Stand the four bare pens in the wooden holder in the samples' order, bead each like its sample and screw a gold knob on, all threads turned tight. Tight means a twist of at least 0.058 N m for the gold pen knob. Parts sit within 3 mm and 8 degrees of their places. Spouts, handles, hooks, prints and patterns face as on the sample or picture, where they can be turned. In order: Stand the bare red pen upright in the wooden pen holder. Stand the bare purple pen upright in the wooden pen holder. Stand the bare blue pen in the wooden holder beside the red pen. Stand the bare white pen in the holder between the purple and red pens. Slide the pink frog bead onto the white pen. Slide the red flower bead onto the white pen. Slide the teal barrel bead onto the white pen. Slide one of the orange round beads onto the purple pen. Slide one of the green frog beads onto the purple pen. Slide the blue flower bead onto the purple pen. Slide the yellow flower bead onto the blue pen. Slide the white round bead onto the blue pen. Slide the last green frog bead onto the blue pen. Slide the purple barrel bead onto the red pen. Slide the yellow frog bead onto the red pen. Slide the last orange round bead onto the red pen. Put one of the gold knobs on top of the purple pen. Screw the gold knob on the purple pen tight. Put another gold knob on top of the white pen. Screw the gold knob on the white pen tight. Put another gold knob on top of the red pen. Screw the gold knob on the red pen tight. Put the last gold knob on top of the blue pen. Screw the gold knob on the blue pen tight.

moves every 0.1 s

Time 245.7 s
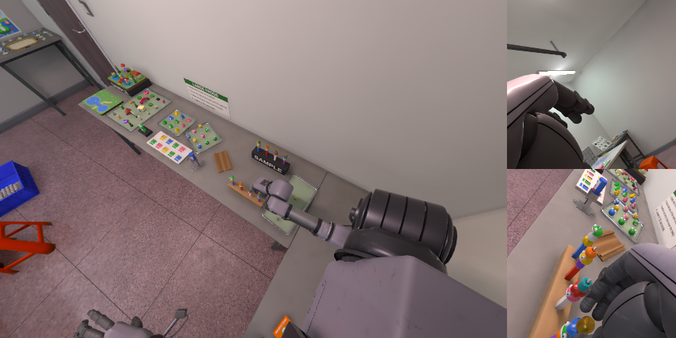C560 R509704328502600501423501563021t515529624i522565625m505565625r489540566l473538560e590647263 L405649216423561520558579481096t515512623i526395624m505394625r484394622l460398603e512648140

R501499500499445501500
R500499501499443501500
R500499501499443501500
R500498501499444501500
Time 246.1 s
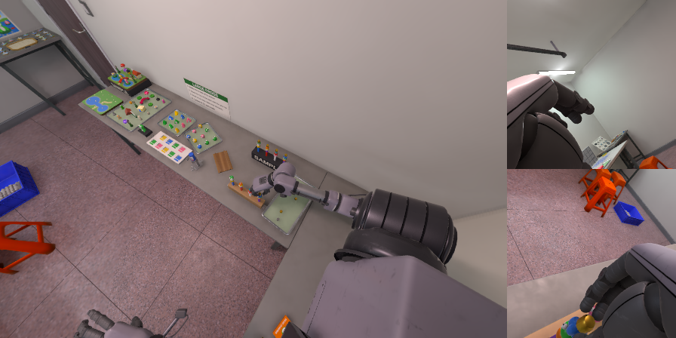C560 R509704329501600502401501489021t515529624i522565625m505565625r489540566l473538560e597639287 L405649216423561520558579481096t515512623i526395624m505394625r484394622l460398603e512648140

R500498500498444500500
R500499501498443500500
R499499501499445500500
R499499500499453500500
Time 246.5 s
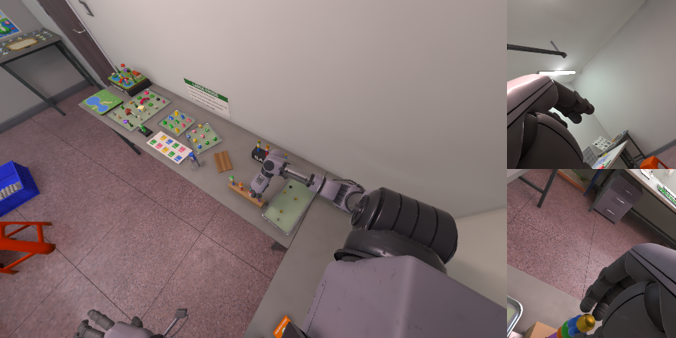C560 R509704329500600502438501422021t515529624i522565625m505565625r489540566l473538560e582641298 L405649216423561520558579481096t515512623i526395624m505394625r484394622l460398603e512648140

R499499499499465500500
R500499500499480499500
R500499500499492499500
hold
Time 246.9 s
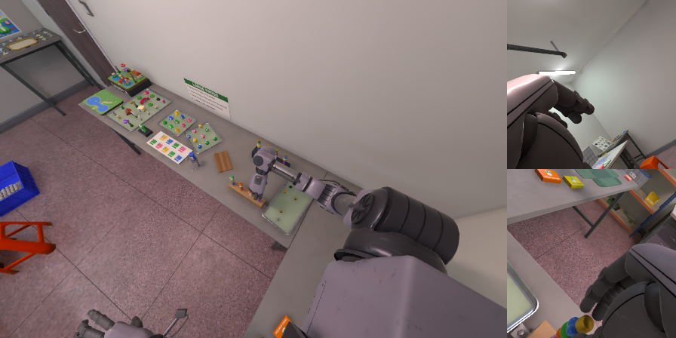C560 R509704329500600500467500406021t515529624i522565625m505565625r489540566l473538560e571643299 L405649216423561520558579481096t515512623i526395624m505394625r484394622l460398603e512648140

Rt500501500m500499500
Rt500505500i500496500m500495500
hold
Rt500504500i500496500m500495500
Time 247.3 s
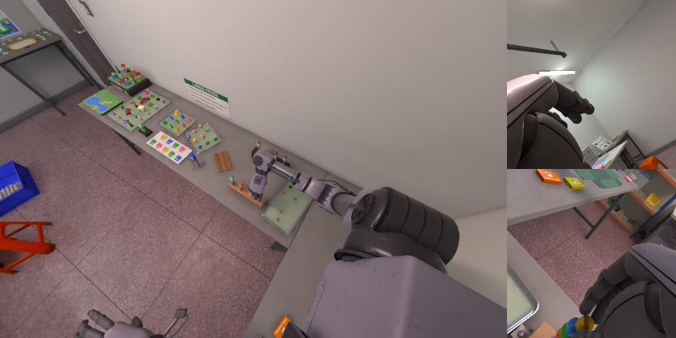C560 R509704329500600500467500406013t515533624i522561625m505561625r489540566l473538560e571643299 L405649216423561520558579481096t515512623i526395624m505394625r484394622l460398603e512648140

Rt500504500i500496500m500495500
Rt500504500i500496500m500495500
Rt500501500i500501500m500499500
Rt501506498i500498499m500498498r500500499l500500499
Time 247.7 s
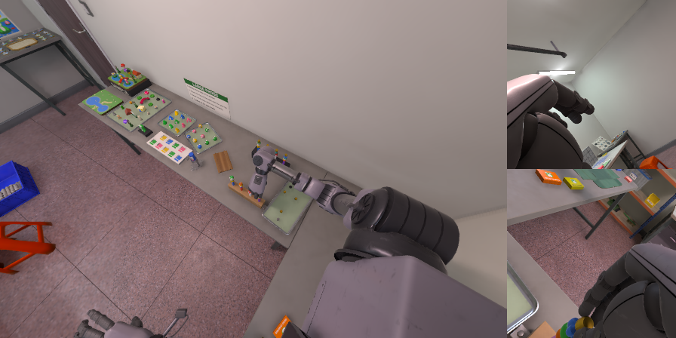C560 R509704329500600500467500406011t515533625i522560625m505558626r489540566l473538560e571643299 L405649216423561520558579481096t515512623i526395624m505394625r484394622l460398603e512648140

Rt501512496i500496498m500496497r500500497l500500497
Rt501510497
R500500500500504500500i500495498m500495498r500500497l500500497
R500500500500522500500r500500497l500500498
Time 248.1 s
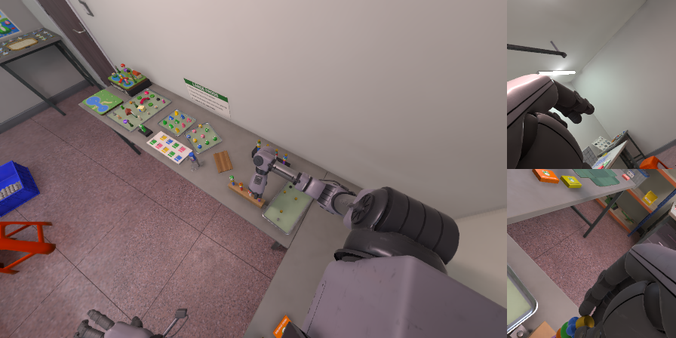C560 R509704329500600500462500407009t515535624i522560625m505558625r489540562l473538556e572643299 L405649216423561520558579481096t515512623i526395624m505394625r484394622l460398603e512648140

R501501500501543500500l500500498
R502501499500554500500t501510497i500495499r500500497l500500498
R501500498500557501500t501511497i500494499m500494498l500501498
R500500498500556501500t501513496r500501497l500501498
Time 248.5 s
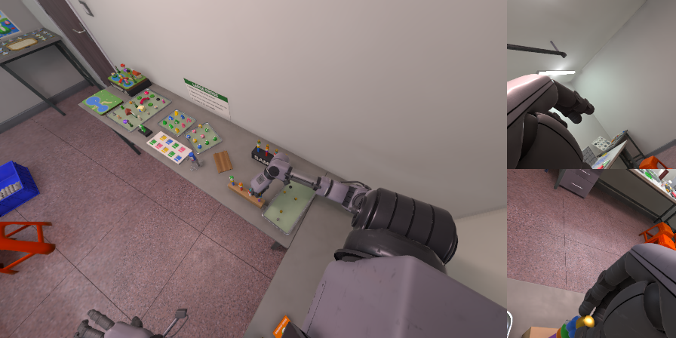C560 R509704329501600501409501459008t515535624i522559625m505558625r489540559l473538554e591638296 L405649216423561520558579481096t515512623i526395624m505394625r484394622l460398603e512648140

R500500498500556501500i499493498l500501498
R499501498501555501500m500494497r500501498l500501498
R499501499501556501500t502513495r500501498
R499500499501556500500l500501499
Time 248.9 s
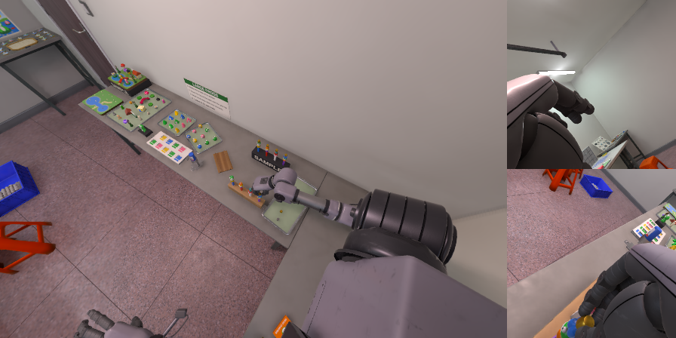C560 R509704328500600499407501536008t515535624i522559625m505558625r488542556l472539551e597642277 L405649216423561520558579481096t515512623i526395624m505394625r484394622l460398603e512648140

R500500499501556500500
R499500499501556500500
R499500500501556499500
R498500500501556499500
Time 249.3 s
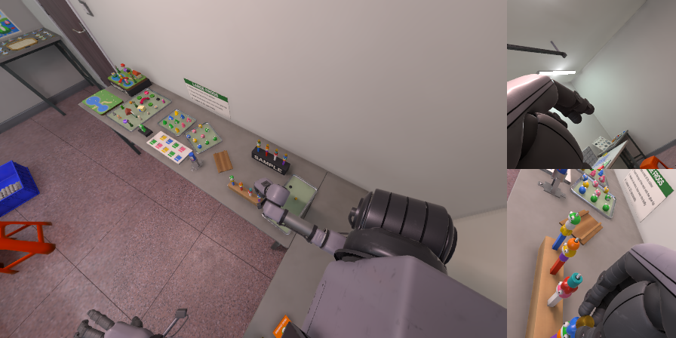C560 R509704328500600499461501592008t515535624i522559625m505558625r488542556l472540551e582650254 L405649216423561520558579481096t515512623i526395624m505394625r484394622l460398603e512648140

R499500501501557499500
R499500501501556499500
R499500501501556499500
R499500500500557499500
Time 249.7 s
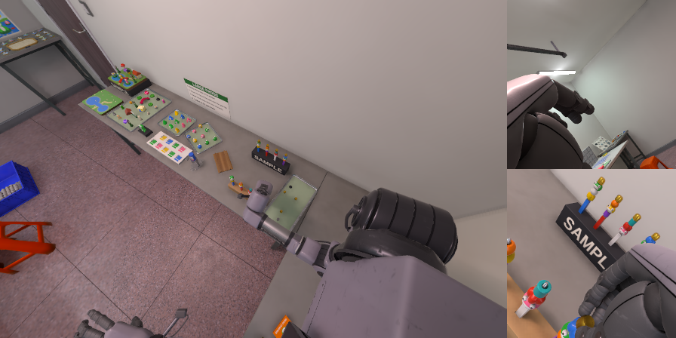C560 R508704328499600499538501593008t515535624i522559625m505557625r488542556l472540551e562653249 L405649216423561520558579481096t515512623i526395624m505394625r484394622l460398603e512648140

R500500500500556499500
R500500501500547499500
R500500500500536499500t502510497i500494498m500496498r500501500
R501500500500521499500t501503499i500498499m500498499
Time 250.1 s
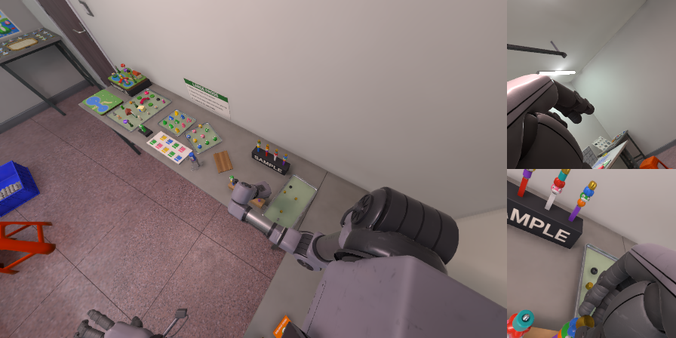C560 R508704328499600500584501554008t515535624i522559625m505558625r488543556l472540551e547654257 L405649216423561520558579481096t515512623i526395624m505394625r484394622l460398603e512648140

Rt500499500i500501500m500501500r500499500
R500500500499501499500r500499500
Ri500501500m500501500
Rt500499500i500501500m500501500
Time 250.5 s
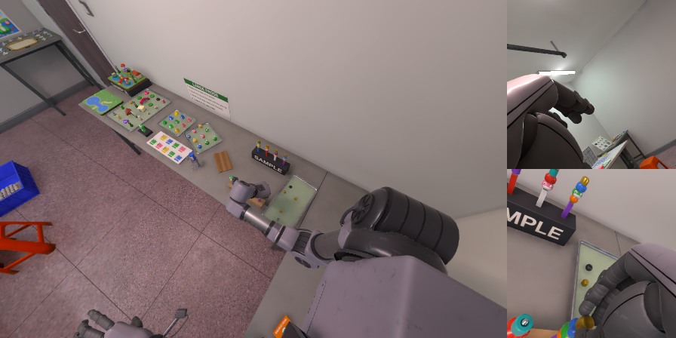C560 R508704329500600499585500552012t515533624i522561625m505559625r488542556l472540551e546653259 L405649216423561520558579481096t515512623i526395624m505394625r484394622l460398603e512648140

Rt500497500i500503500m500503500
Rt500496500i500504500m500504500
Rm500504500r500500502l500499501
Rm500503500r500499505l500499504
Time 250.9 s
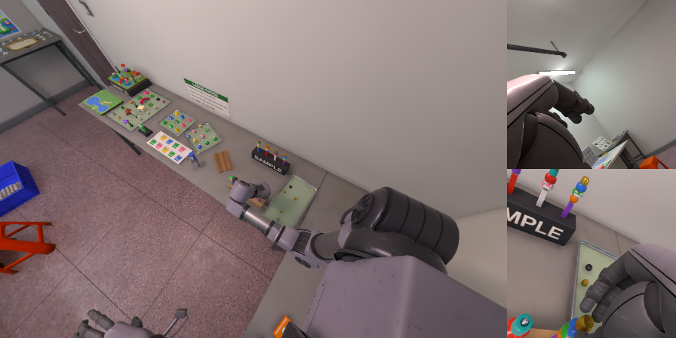C560 R508704329500600499585500552019t515530624i522565625m505563625r488542557l472539552e545653259 L405649216423561520558579481096t515512623i526395624m505394625r484394622l460398603e512648140

Rr500499505l501498505
Rr500499506l500498505
Rr500499505l500499504
Rr500499504l500500503
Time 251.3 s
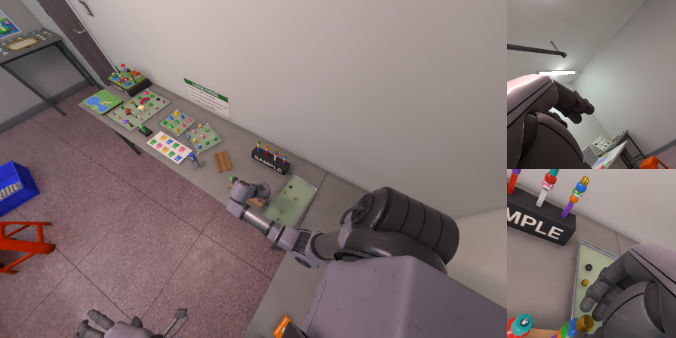C560 R508704329500600499585500552020t515529624i522565625m505565625r489540564l473537558e546653259 L405649216423561520558579481096t515512623i526395624m505394625r484394622l460398603e512648140

hold
R500500500500496500500r500500501l500500501
R500500500500478500500
R501500499501458501500
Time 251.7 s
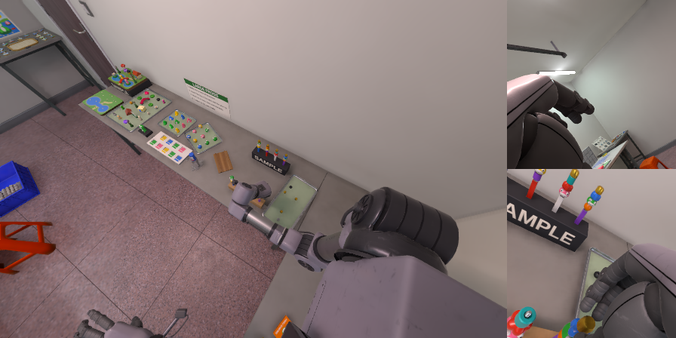C560 R508704329500600499573500568020t515529624i522565625m505565625r489540566l473537559e548654257 L405649216423561520558579481096t515512623i526395624m505394625r484394622l460398603e512648140

R501500498501447501500
R501500499501444500500
R500499501501444500500
R501499501500444501500
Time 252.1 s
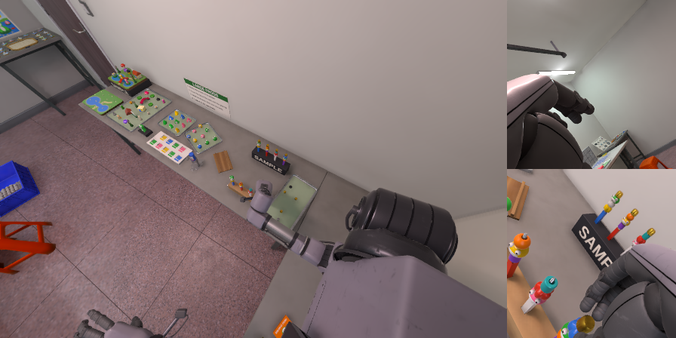C560 R509704328501600500503500600020t515529624i522565625m505565625r489540566l473537559e565653248 L405649216423561520558579481096t515512623i526395624m505394625r484394622l460398603e512648140

R501499500500444501500
R500499500500443501500
R500499500500443501500
R500499500500443502500
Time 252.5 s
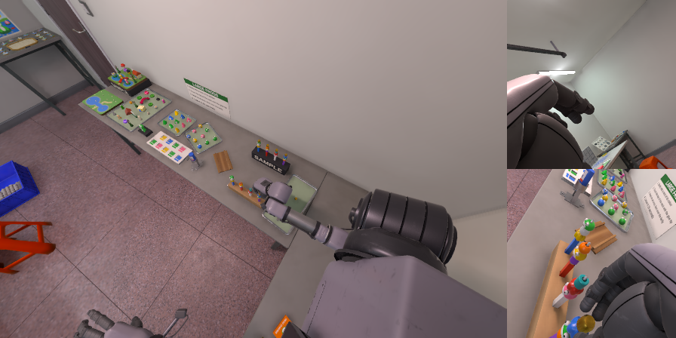C560 R509704328501600500430501571020t515529624i522565625m505565625r489540566l473537559e586649257 L405649216423561520558579481096t515512623i526395624m505394625r484394622l460398603e512648140

R501499501500444502500
R500499501499444501500
R500499501499445500500
R500498500499443500500
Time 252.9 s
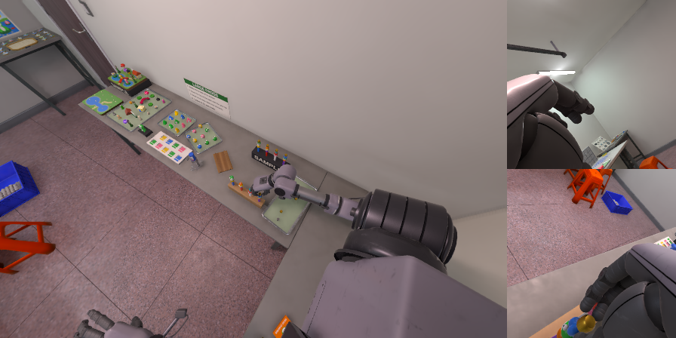C560 R509704328501600501400501499020t515529624i522565625m505565625r489540566l473537559e597640282 L405649216423561520558579481096t515512623i526395624m505394625r484394622l460398603e512648140

R500498500499443501500
R500499501498445501500
R499499501498444500500
R499498501499445500500
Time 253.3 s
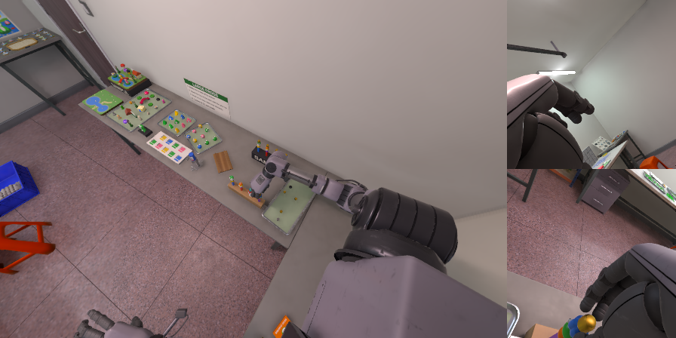C560 R509704329500600501431501428020t515529624i522565625m505565625r489540566l473537559e587639297 L405649216423561520558579481096t515512623i526395624m505394625r484394622l460398603e512648140

R499498500499452500500
R500499500499465500500
R500499500499480499500
hold
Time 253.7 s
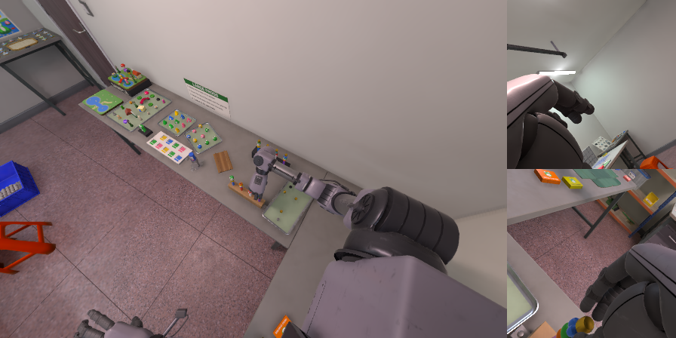C560 R509704329500600500467500406020t515529624i522565625m505565625r489540566l473537559e572643299 L405649216423561520558579481096t515512623i526395624m505394625r484394622l460398603e512648140

R500500500
R500500500500500500500t500501500i500498500m500499500
Rt500504500i500495500m500496500
hold
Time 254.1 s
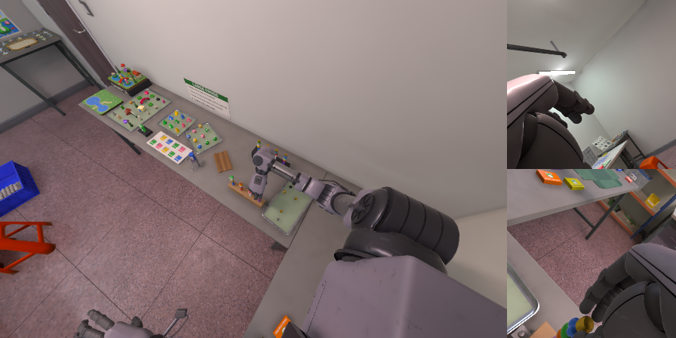C560 R509704329500600500467500406016t515532624i522562625m505562625r489540566l473537559e571643299 L405649216423561520558579481096t515512623i526395624m505394625r484394622l460398603e512648140

Rt500503500i500495500m500496500
Rt500503500i500495500m500495500
Rt500503500i499495500
Rt500499500i500500499m500495500
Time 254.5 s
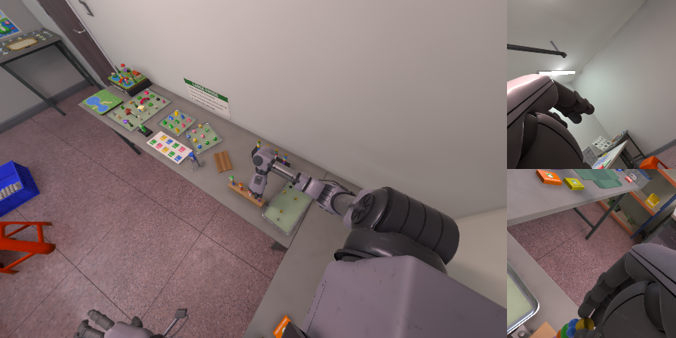C560 R509704329500600500467500406010t515533625i521558626m505558626r489540566l473537559e571643299 L405649216423561520558579481096t515512623i526395624m505394625r484394622l460398603e512648140

Rt501504499i500498499m500499499
Rt501510497i500495498m500498498r500500498l500501498
Rt502514496i499493498m500497497r500500497l500500497
R500500500500504500500t501510497i500495498m500496498
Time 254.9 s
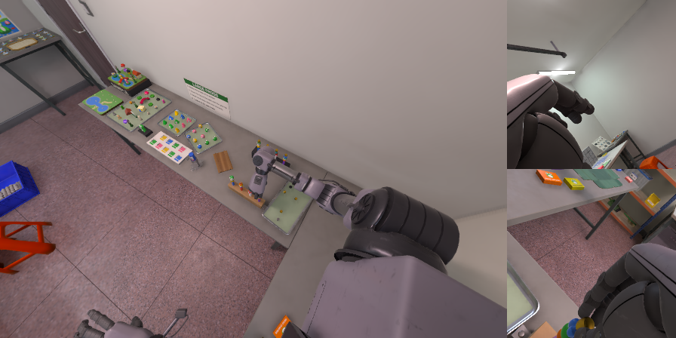C560 R509704329500600500467500406009t515534624i521558625m505558625r489540563l473538557e571643299 L405649216423561520558579481096t515512623i526395624m505394625r484394622l460398603e512648140

R500501500500522500500i500494498r500500497l500500498
R501501499500542500500r500500497l500500498
R502500499500553500500t501510497m500495498l500500498
R501500498500556500500t502512497i499493498r500501497l500500498
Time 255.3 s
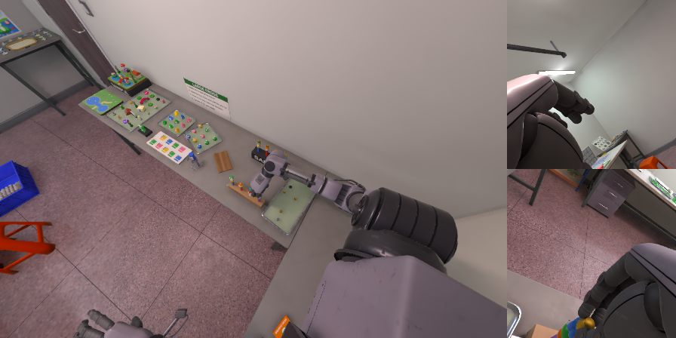C560 R509704329501600500419501441009t514534624i521557625m505558625r489540560l473538555e585639298 L405649216423561520558579481096t515512623i526395624m505394625r484394622l460398603e512648140

R500501498500557501500t502513496i499492498m500494498l500501498
R500501498500556501500r500501497l500501498
R500501499501556501500r500501498l500501498
R499501498501556501500r500501498
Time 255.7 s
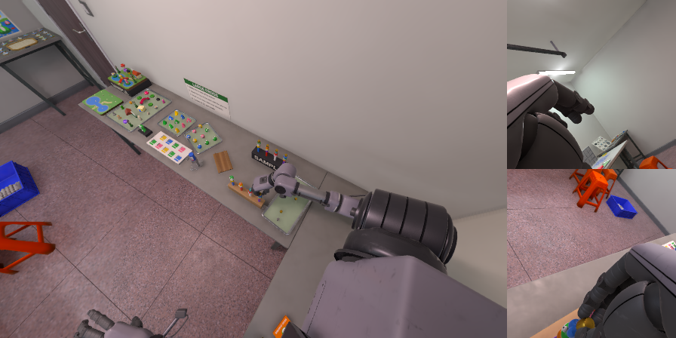C560 R509704328501600499401501516008t514534624i521557626m505558625r488542557l473539552e598639284 L405649216423561520558579481096t515512623i526395624m505394625r484394622l460398603e512648140

R499501498501557501500
R499501499501556500500r500501499l500501499
R500501500501557499500
R500501500501556499500
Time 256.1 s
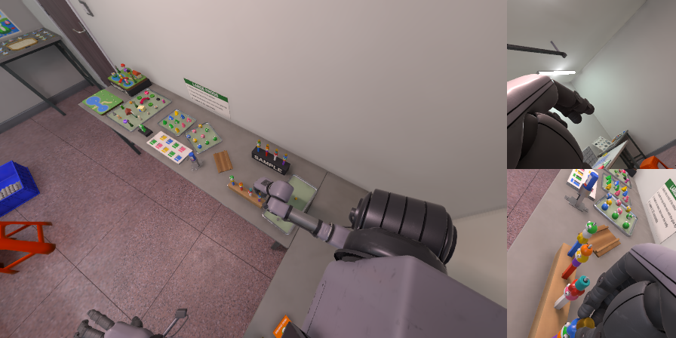C560 R509704328500600499442501582008t514534624i521557626m505558625r488543556l472540551e588648259 L405649216423561520558579481096t515512623i526395624m505394625r484394622l460398603e512648140

R499501500501557499500
R499501499501557499500
R499501500501557499500
R500501500501557499500
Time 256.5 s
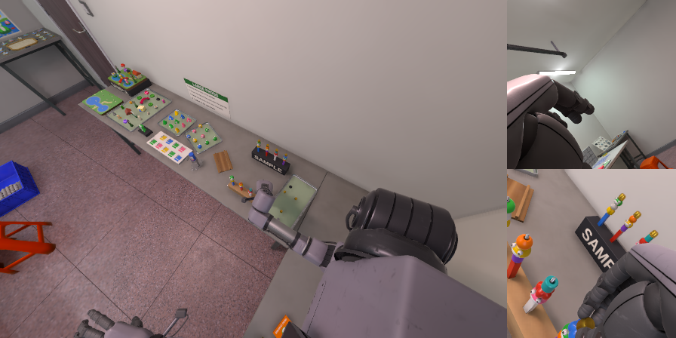C560 R509704328499600500519500598008t514534624i521557626m505558625r488543556l472540551e567653248 L405649216423561520558579481096t515512623i526395624m505394625r484394622l460398603e512648140

R500501500500557499500
R500500500500555499500
R500500500500546499500
R500500500500536499500t503510497i500495498m500495498
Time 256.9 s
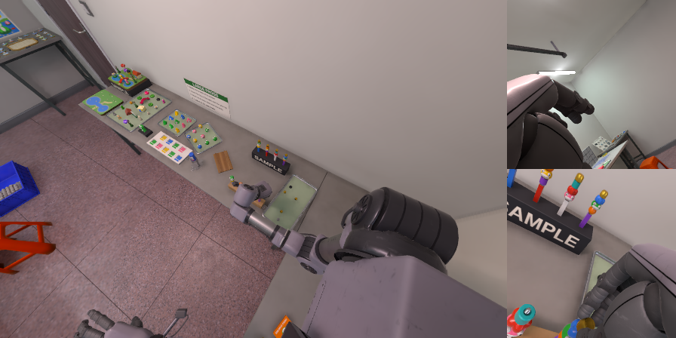C560 R509704329499600501578500562008t513534624i521557625m505558625r488543556l472540551e550654255 L405649216423561520558579481096t515512623i526395624m505394625r484394622l460398603e512648140

R501500500499520499500t502503499i500498499m500498499
Rt501500500i500501500m500500499
Rt501500500m500501500
R500501499t500499500i500502500
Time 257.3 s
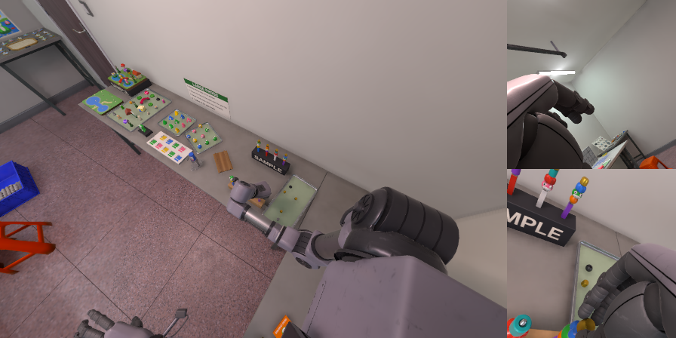C560 R509704328500600500585500552011t513532624i521558625m505560625r488543556l472540551e546654259 L405649216423561520558579481096t515512623i526395624m505394625r484394622l460398603e512648140

Ri500502500m500501500
Rt500497500i500504500m500503500
Rt501495500i501507500m500505500r500499503l500499502
Rt501496500r500498506l500499504
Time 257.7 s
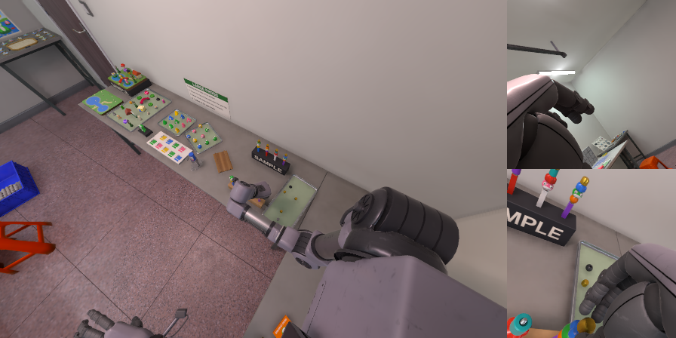C560 R509704328500600500585500552020t514529624i522563625m505564625r488542557l472539552e546653258 L405649216423561520558579481096t515512623i526395624m505394625r484394622l460398603e512648140

Rt501499500r500497507l500499504
Rt501501500i500501500r500499506l500499505
Rr500500504l500499504
Rr500500503l500499504
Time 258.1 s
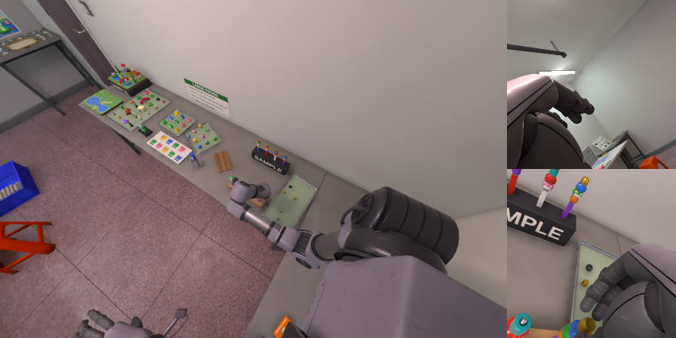C560 R509704328500600500585500552021t515529624i522565625m505565625r489540565l473538558e546653258 L405649216423561520558579481096t515512623i526395624m505394625r484394622l460398603e512648140

hold
hold
R500500500500479500500
R499500499500459500500
R501501497500449500500
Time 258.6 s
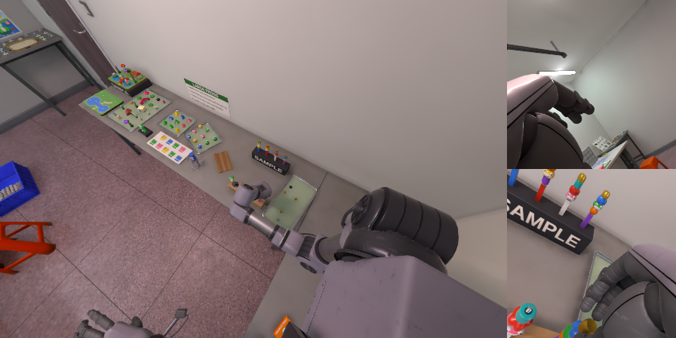C560 R509704328500600499568500573021t515529624i522565625m505565625r489540566l473537559e551654254 L405649216423561520558579481096t515512623i526395624m505394625r484394622l460398603e512648140

R500500498501447500500
R501500499501447500500
R501500499501448501500
R502500499500448501500
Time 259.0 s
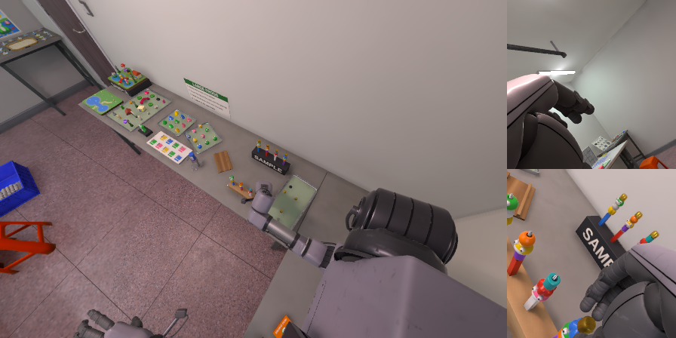C560 R509705328501600500499500600021t515529624i522565625m505565625r489540566l473537559e569652248 L405649216423561520558579481096t515512623i526395624m505394625r484394622l460398603e512648140

R501499500500448501500
R501499500500447501500
R501499500500447501500
R501500500500448501500
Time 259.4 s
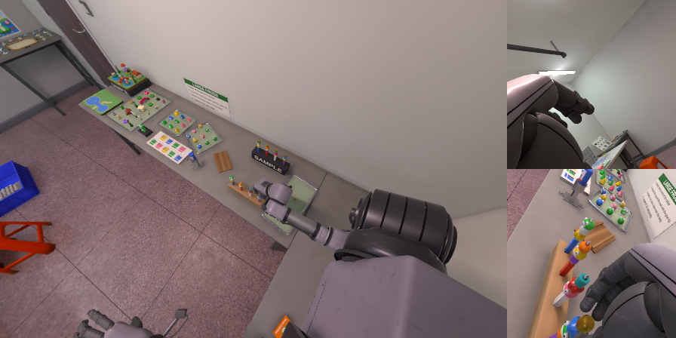C560 R509704327501600500431500573021t515529624i522565625m505565625r489540566l473537559e588648258 L405649216423561520558579481096t515512623i526395624m505394625r484394622l460398603e512648140

R500499501500450501500
R500498501499458501500
R500499500499467501500
R500500499499481501500
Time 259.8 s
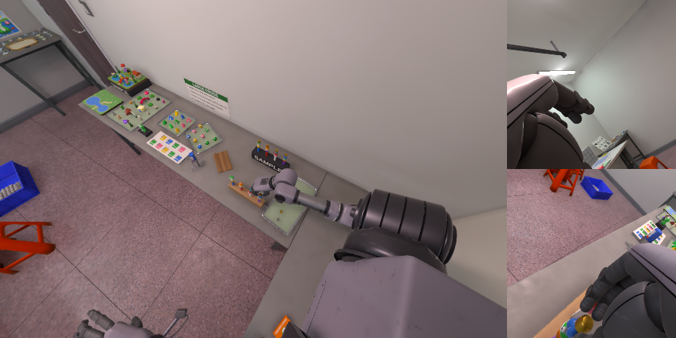C560 R509704328500600501402500520021t515529624i522565625m505565625r489540566l473537559e598641278 L405649216423561520558579481096t515512623i526395624m505394625r484394622l460398603e512648140

hold
R500500500499499500500
Rt500501500i500499500m500498500
Rt500505500i500495500m500495500
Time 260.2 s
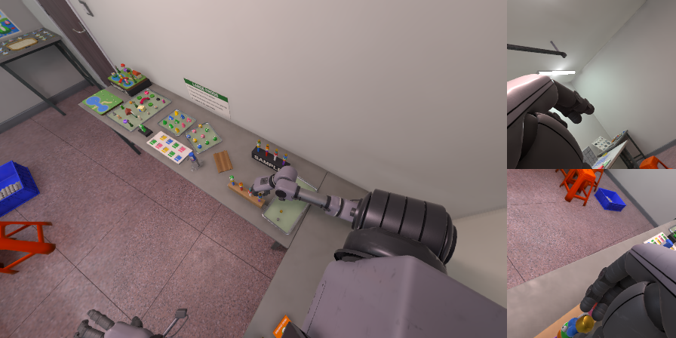C560 R509704328500600500401500515021t515529624i522565625m505565625r489540566l473537559e598640280 L405649216423561520558579481096t515512623i526395624m505394625r484394622l460398603e512648140

Rm500495500
Rt500504500i500495500m500494500
Rt500504500i500495500m500494500
Rt500499500i500499500m500494500
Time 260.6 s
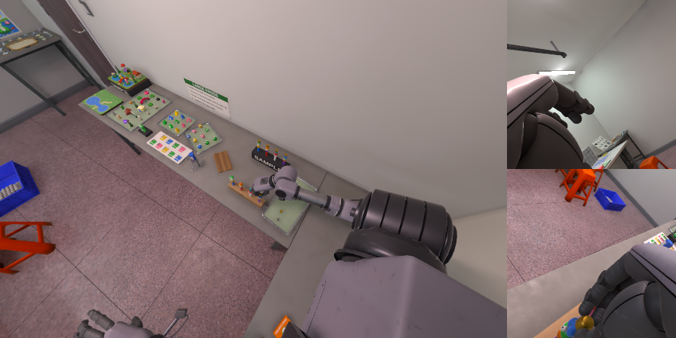C560 R509704328500600500401500515011t515533625i522560626m505558626r489540566l473537559e598640280 L405649216423561520558579481096t515512623i526395624m505394625r484394622l460398603e512648140

Rt500501499i500499499m500499499
Rt502514496i499494498m500495497r500500499l500500499
Rt503524491i499489496m500491495r500500497l500500497
Rt503523491i499488496m500490495
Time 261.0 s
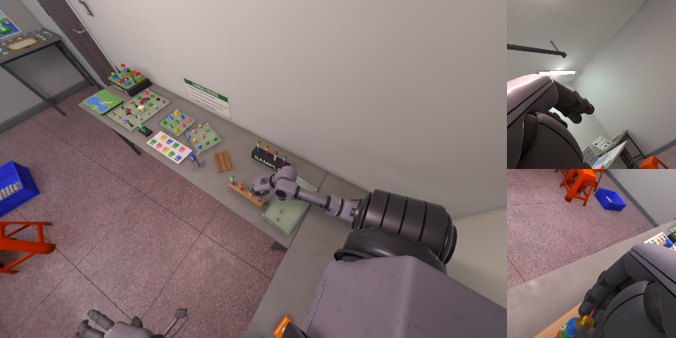C560 R509704328500600500401500515007t515536624i522560625m505556625r489540565l473537558e598640280 L405649216423561520558579481096t515512623i526395624m505394625r484394622l460398603e512648140

R500500500500501500500i499486495r500500497l500500497
R500500500500508500500t503520492r500500497l500500498
R500500500500515500500l500500498
R499500499500519500500r500500497l500500498
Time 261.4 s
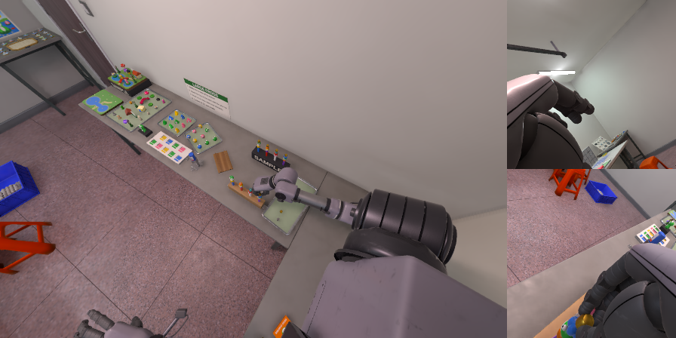C560 R509704328500600500403500525006t514536623i522559625m505555625r489540561l473537555e598641277 L405649216423561520558579481096t515512623i526395624m505394625r484394622l460398603e512648140

R499500499500520500500t504522492i499486495m500490495r500501497l500501498
R500500500500520500500t505525490i499484494m500488494l500501498
R500500500500520500500t506528488i499483493m500487493r500501498l500501498
R500500500501520500500t506530486m500486492r500501498
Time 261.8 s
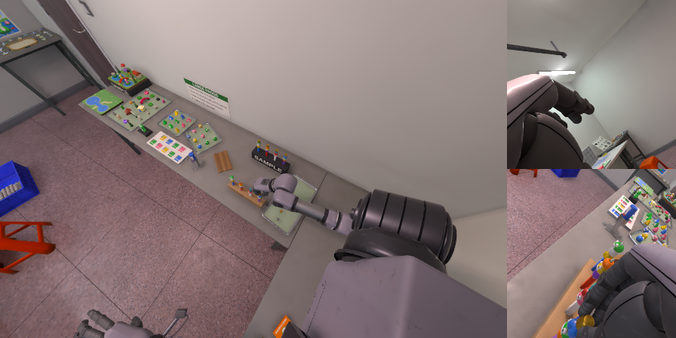C560 R509704328499600500414500551006t513536624i521558625m505556625r488541558l473538553e594645268 L405649216423561520558579481096t515512623i526395624m505394625r484394622l460398603e512648140

R499500500501520500500l500501499
R500500500500520499500r500501499l500501499
R500500500500521499500
R499500500500520500500t509529487m500485492r500501499l500501499
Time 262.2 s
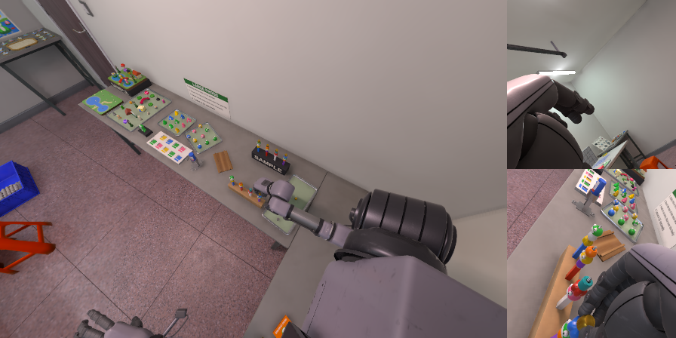C560 R509704328500600500432500574005t511537623i521558625m505556625r488542556l472539551e588648259 L405649216423561520558579481096t515512623i526395624m505394625r484394622l460398603e512648140

R499500500500519500500
R500500501500516500500
R500500500500513500500
hold
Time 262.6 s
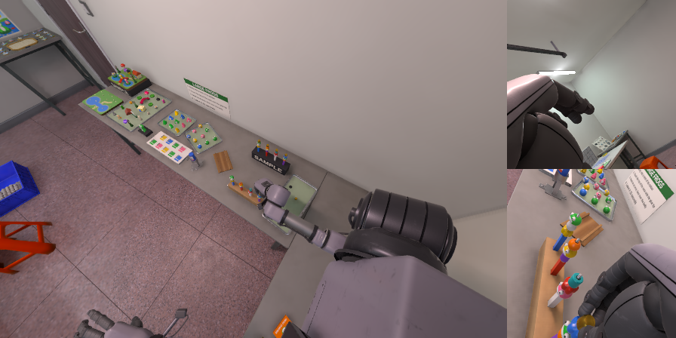C560 R509704328499600500452500588006t512536623i521558625m505556625r488543555l472540551e583650254 L405649216423561520558579481096t515512623i526395624m505394625r484394622l460398603e512648140

Rt510529486
hold
hold
Rt507522491i499487495m500489494
